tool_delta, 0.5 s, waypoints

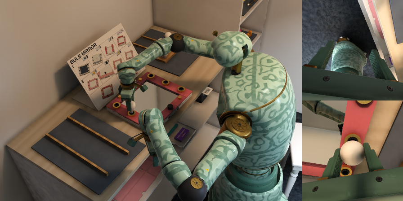R -159 1153 1216, 0 100 -2, -20 -1 -98, 42. L -49 1100 863, -1 100 1, -27 -1 96, 72. Base. Camera 2029, -4 68 73, 100 5 0

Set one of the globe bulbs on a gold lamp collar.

R500500508500500500491 L500500500 B500500500
